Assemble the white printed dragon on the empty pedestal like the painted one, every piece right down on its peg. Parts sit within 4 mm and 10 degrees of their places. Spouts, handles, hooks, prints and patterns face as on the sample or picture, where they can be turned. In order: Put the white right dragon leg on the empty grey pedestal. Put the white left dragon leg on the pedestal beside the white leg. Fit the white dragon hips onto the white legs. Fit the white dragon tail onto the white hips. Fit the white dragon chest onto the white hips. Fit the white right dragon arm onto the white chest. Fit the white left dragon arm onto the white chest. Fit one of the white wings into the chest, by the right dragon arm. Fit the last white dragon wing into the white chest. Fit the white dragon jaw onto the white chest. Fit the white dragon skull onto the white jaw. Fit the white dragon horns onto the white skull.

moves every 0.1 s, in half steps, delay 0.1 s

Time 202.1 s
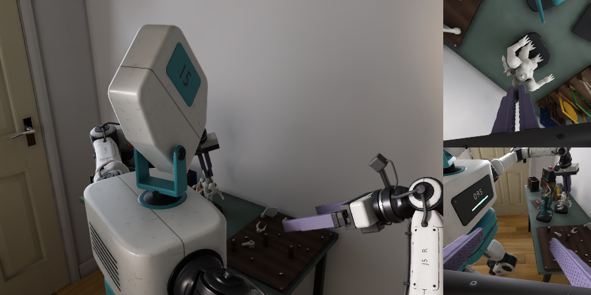C521 R543612439429548552566518573128e570629352 L483660594518594529405524482007e401607551

L502512501494500506500
L495512496509500488500
L496512499501500496500
L503512503486500514500
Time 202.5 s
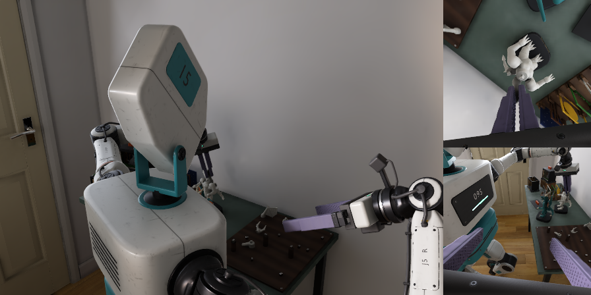C521 R543612439429548552566518573128e570629351 L484660595518594528404523482007e402607551

L502512501495500507500
L495512496510500489500
L495510496499500496500
L502512501484500513500
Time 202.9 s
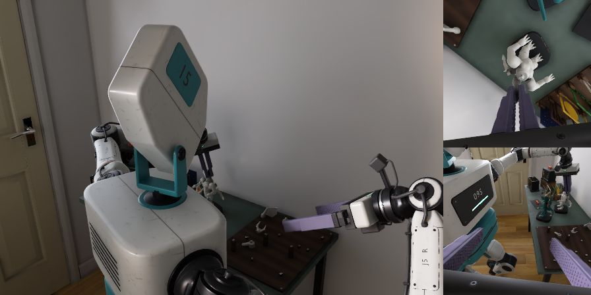C521 R543612439429548552566518573128e570629351 L483661595518594528405524482007e402607551

L504510499491500512500
L499506496503500497500
L496502499505500491500
L501498503
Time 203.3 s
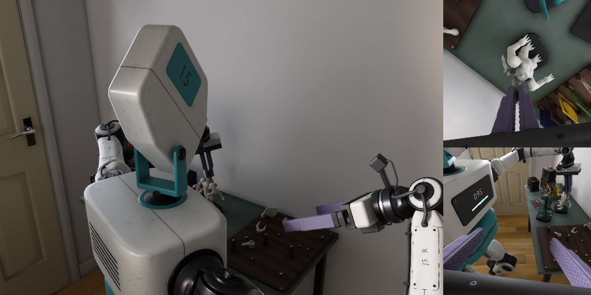C521 R543612439429548552566518573128e570629351 L484661595515595526404520482007e405605552

L503498503501500498500
hold
hold
hold
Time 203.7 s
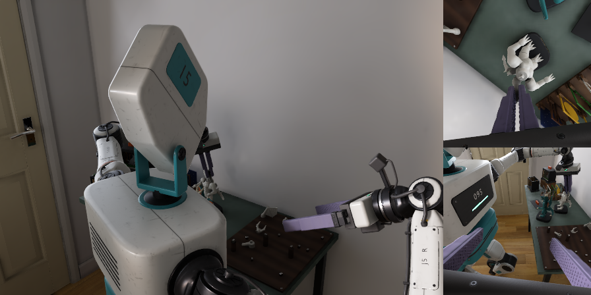C521 R543612439429548552566518573128e570629352 L484661595516595526404521482007e404606551

L502498501500500500513
hold
hold
hold
L498498499
